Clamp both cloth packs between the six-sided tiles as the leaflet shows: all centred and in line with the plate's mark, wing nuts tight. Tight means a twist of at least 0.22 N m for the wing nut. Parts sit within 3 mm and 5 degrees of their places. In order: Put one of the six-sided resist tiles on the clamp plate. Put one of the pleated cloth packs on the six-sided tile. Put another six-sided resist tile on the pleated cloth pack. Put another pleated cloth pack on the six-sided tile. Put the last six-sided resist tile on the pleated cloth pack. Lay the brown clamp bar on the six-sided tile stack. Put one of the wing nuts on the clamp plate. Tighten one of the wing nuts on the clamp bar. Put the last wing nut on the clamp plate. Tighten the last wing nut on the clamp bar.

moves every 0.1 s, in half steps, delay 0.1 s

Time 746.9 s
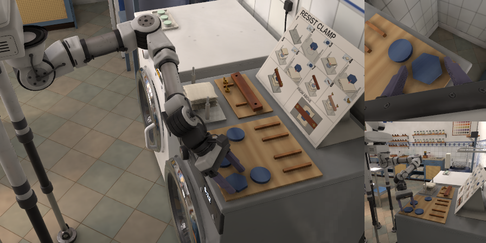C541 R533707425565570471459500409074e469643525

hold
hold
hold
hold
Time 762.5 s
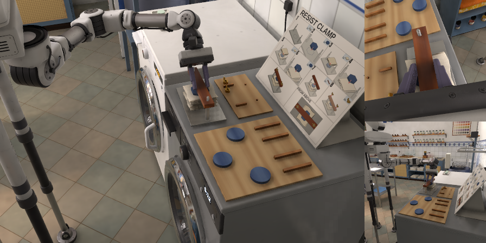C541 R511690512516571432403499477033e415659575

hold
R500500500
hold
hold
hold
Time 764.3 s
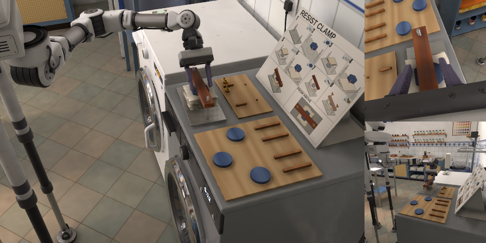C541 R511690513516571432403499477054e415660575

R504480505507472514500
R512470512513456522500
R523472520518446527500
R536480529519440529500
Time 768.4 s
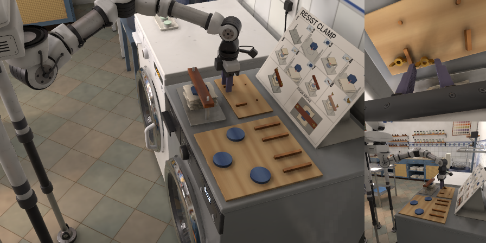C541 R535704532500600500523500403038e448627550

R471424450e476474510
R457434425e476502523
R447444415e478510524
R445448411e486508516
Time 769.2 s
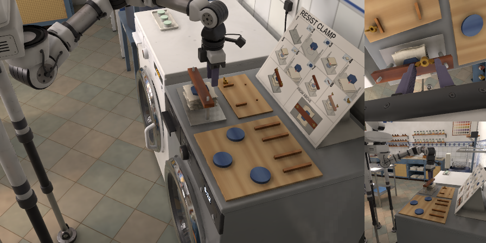C541 R518679505501600500523500403038e442622554

R472498452
R480502468
R489504483
R496504493
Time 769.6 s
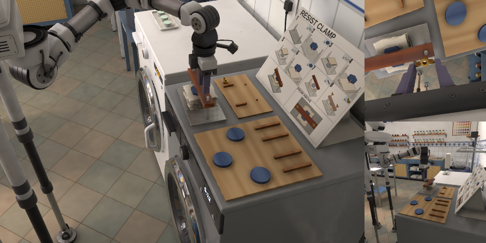C541 R512678495500600500523500403038e443623553

R499504498
hold
hold
hold
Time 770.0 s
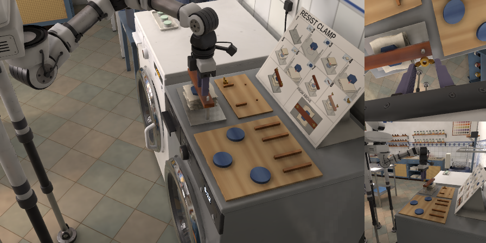C541 R511679494500600500523500403038e443623553

R503502501
R508504503
R511506504
R511506504502500499500
R508506503
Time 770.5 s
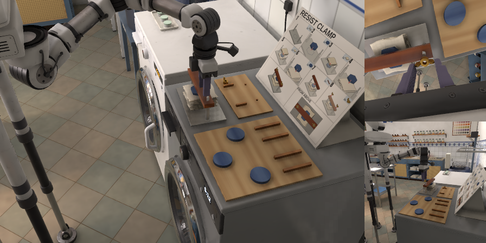C541 R513680494500600500523500403038e444624553

R507508501
R507510501
R505512502
R501512502
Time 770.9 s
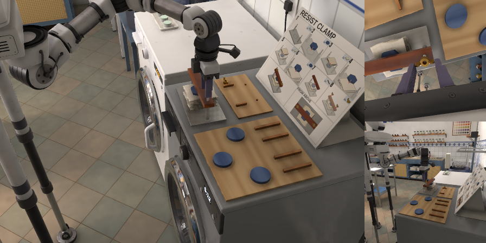C541 R514682495500600500523500403038e445624552

R500512500
R500512500
R500512500
R500512500
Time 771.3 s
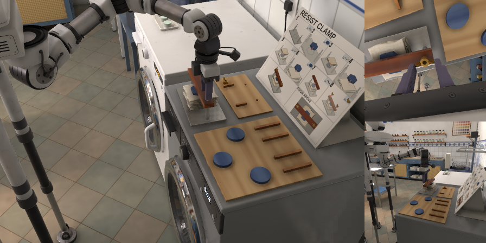C541 R514684495500600500523500403038e445625552

R500512500
R500510500
R500500500
hold
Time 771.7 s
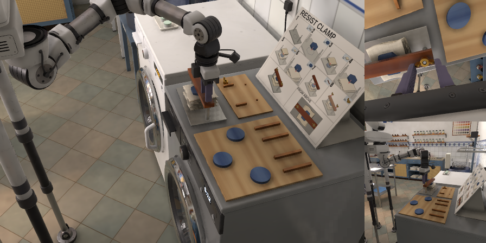C541 R514686495501600500523500403038e445626553

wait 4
R500500500500500500516
hold
hold
hold
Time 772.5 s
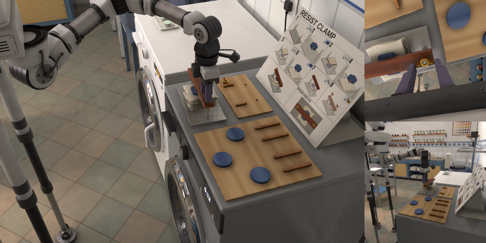C541 R514686495500600500523500403038e445626553

hold
hold
R500500500500496500500
R500500500500460500500
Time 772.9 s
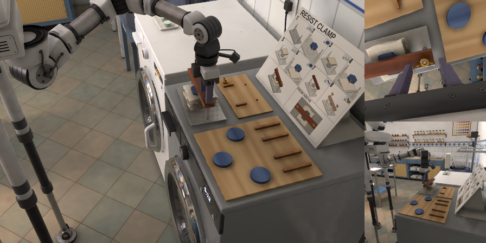C541 R514686495500600500523500403054e445626553

R500500500500420500500
R500500500499394498500
R500500500497388499500e500498500
R500498500497388499500e501506502
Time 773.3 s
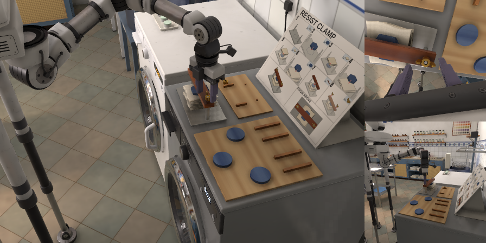C541 R514686495500600501571500430054e445623552

R500500500498388501500
R500500500500388500500e502502499
R500500500500392500500
R500502500498428501500e501506502
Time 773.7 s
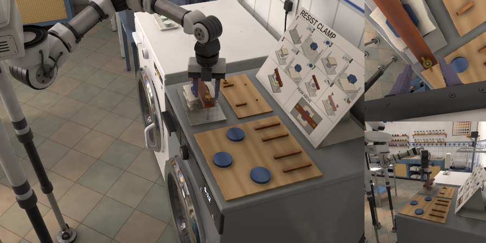C541 R514685494500600500600500500054e445623552

R501500502500468500500
hold
hold
hold
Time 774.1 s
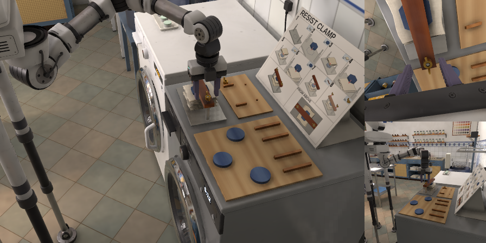C541 R514686495500600500597500523054e445624552

R495500494
R490498485
R484498468
R479500457
R467502465
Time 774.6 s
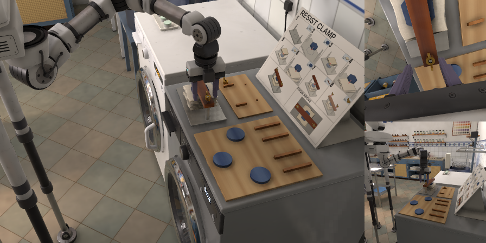C541 R512685492500600500597500523054e445623551

R458500487
R455500518497500499500
R465500542
R487500555
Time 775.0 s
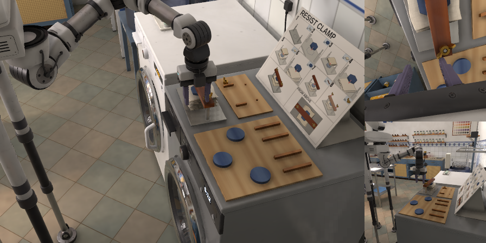C541 R505686489500600500597500523054e442621553

R509500556501500502500
R530502539
R545502514
R545502482
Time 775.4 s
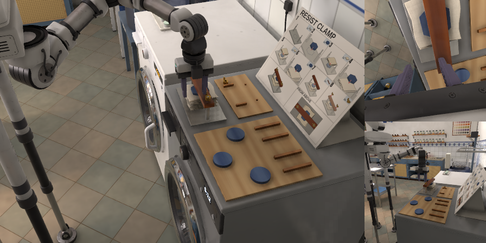C541 R505686498500600499597500522053e437622557

R538502459
R513500445e535504472
R491500444
R469500464
